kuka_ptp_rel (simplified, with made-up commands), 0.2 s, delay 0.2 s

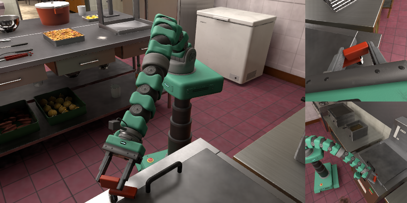R joints -28 21 -20 13 -69 3 -86, 584 688 977, 61 61 -51, 70 -71 0, 57. Torso joints 335. Camera 638 1161 1505, -30 -80 -51, -93 36 -1

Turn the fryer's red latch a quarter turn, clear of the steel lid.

PTP_REL {A1 -0.48, A2 0.40, A3 2.92, A4 -0.06, A5 -6.10, A6 -3.25, A7 -3.06}
GRIP(46.5)
